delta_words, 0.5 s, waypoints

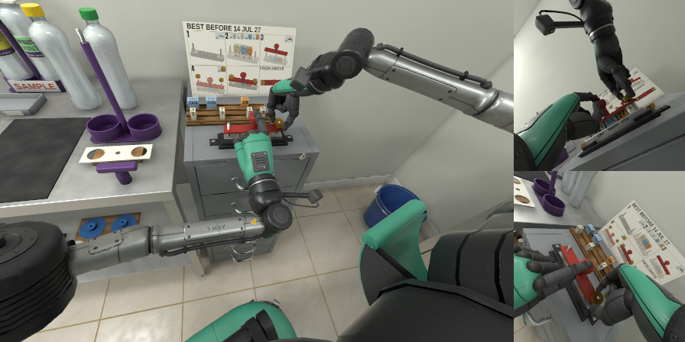R 89 301 427, 0 100 1, -66 -1 75, 13, tips 14 27 124, 15 67 126, 7 44 69, -10 42 62, -22 41 56. L 22 329 381, -22 45 87, 14 89 -43, 0, tips 32 -78 94, 29 -110 122, 6 -40 64, -10 -37 59, -22 -38 55. Base. Head -31 40. Camera 1224, 8 76 64, 99 -10 0

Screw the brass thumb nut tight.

R down 1 away 1 tipaway 0 close 11t486509500i514492500m500500499r500500500l500500500 L left 1 down 8 away 1 tipnear 1t500500500i497525504m500500500r500500500l500500501 B500500500 E500500
